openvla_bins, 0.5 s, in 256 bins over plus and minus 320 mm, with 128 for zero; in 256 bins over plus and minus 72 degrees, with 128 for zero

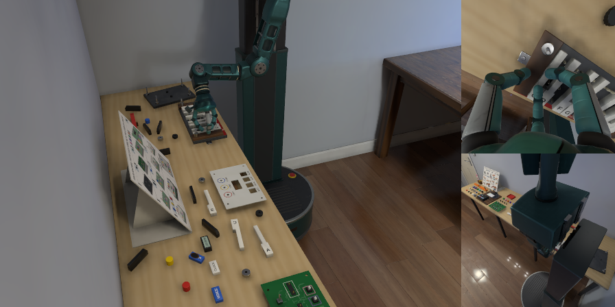R -102 -109 1731, 6 87 48, -29 -44 85, 30, tips 0 -24 153, 20 11 152, -20 11 152. Base. Camera 954, -3 -82 -58

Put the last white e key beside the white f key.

148 121 99 130 102 115 53 128 128 128 128 128 128 128 128 128 128 128 128
